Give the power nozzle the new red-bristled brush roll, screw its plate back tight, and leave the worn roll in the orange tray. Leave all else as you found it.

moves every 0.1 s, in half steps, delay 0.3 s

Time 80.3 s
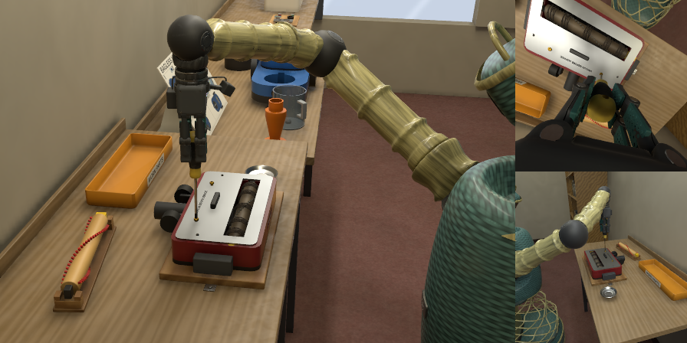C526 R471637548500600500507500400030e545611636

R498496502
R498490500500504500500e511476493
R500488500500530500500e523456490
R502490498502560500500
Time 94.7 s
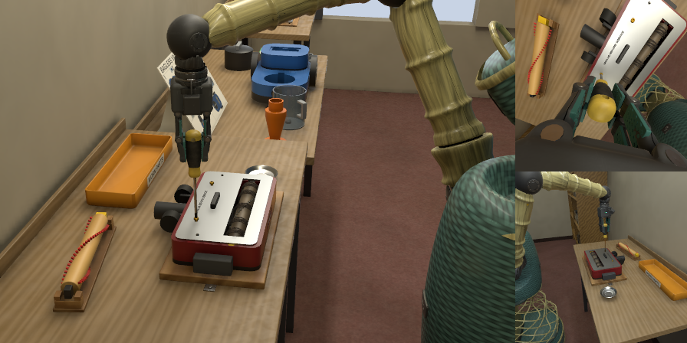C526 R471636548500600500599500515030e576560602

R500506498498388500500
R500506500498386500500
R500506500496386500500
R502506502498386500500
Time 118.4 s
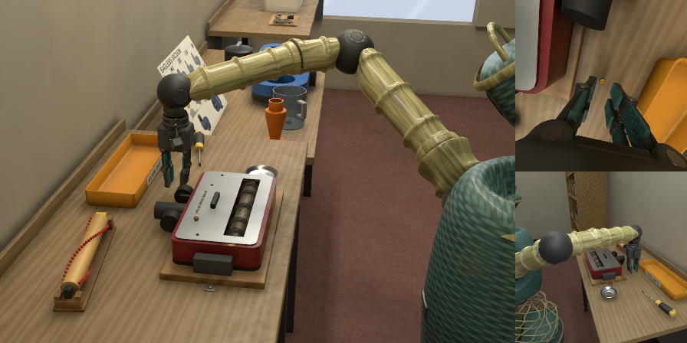C526 R454681613493600502401493515026e571612656

R524444408506500541500
R529472396496498522500
R534490389492498503500
R534498389489498485500
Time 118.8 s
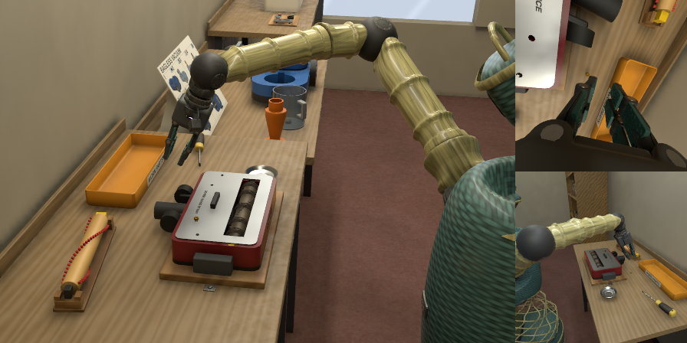C526 R457662601456589512412455512026e583604657

R534502385487498469500
R536506385486498449500
R535512393489498439500
R530522406495498445500
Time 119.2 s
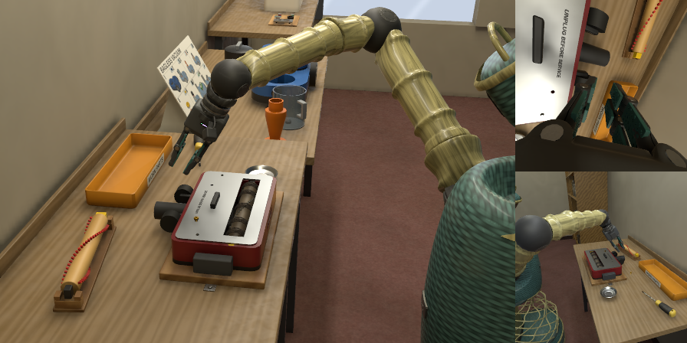C526 R463659577457590507411456514026e577597649

R524530428497498462500
R516532457498500478500
R506528480497500490500
R501516494498500496500
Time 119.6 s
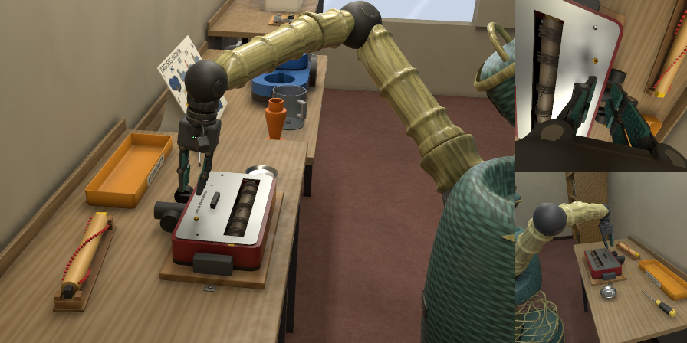C526 R470663556493600501401493515026e561592635

hold
hold
hold
R502516500
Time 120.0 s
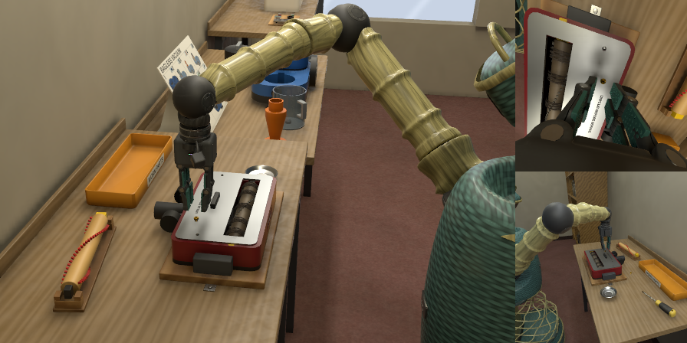C526 R471667552500600500401500515026e558593633

R502530500
R500532500
R500526502
R500516500
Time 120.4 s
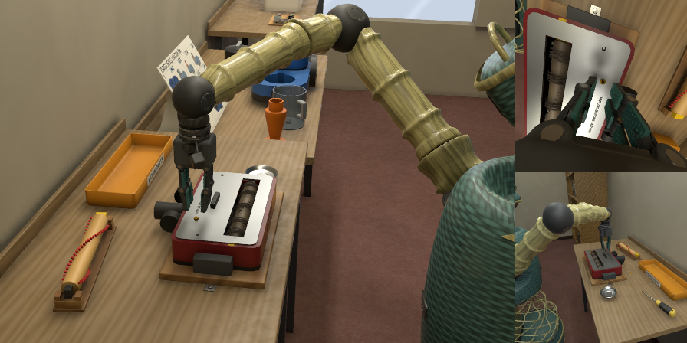C526 R472671552500600500401500515026e557594633

hold
hold
R502498498500500500483
hold
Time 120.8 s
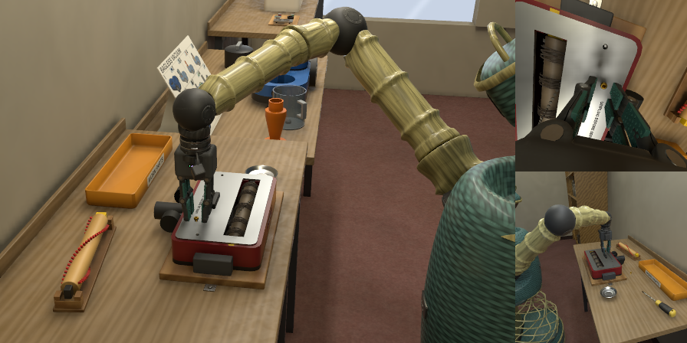C526 R471674552500600500401500515026e556596634

hold
hold
hold
R500496500500500500497
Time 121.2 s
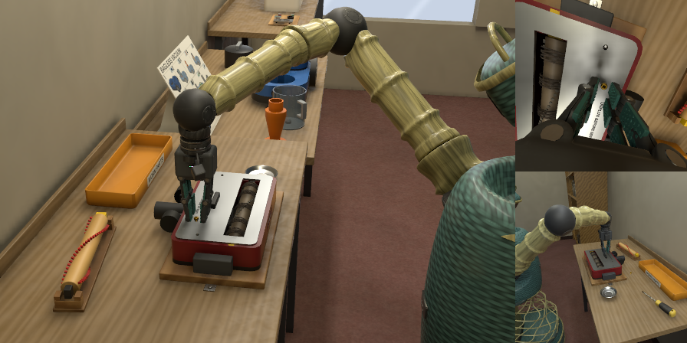C526 R472674552500600500401500515010e556596634

R500494500500500500507
R500494500
R500494500
hold
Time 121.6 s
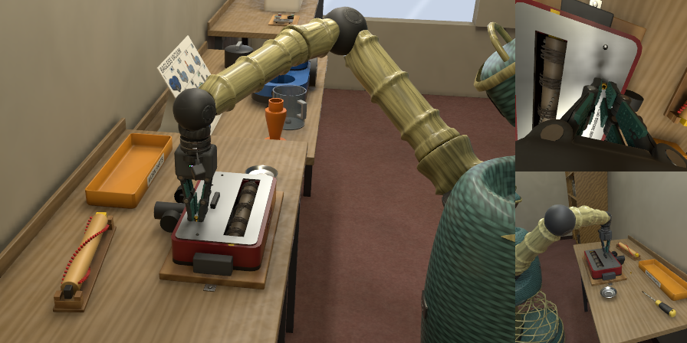C526 R472674552500600500401500515010e556596634

R500498498
hold
hold
hold
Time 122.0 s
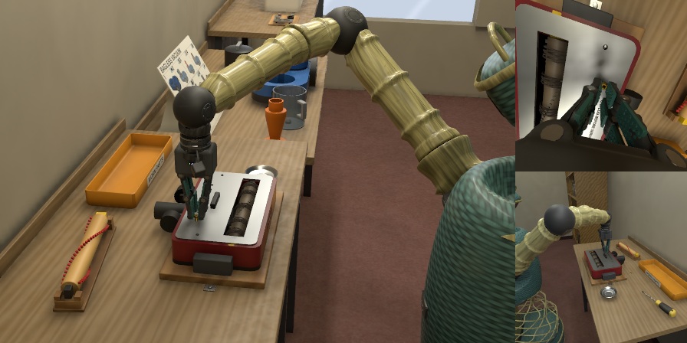C526 R472673552500600500401500515010e557595634

hold
R500496500
R500492500
R500486500
R498484498
R485478493
R467476485
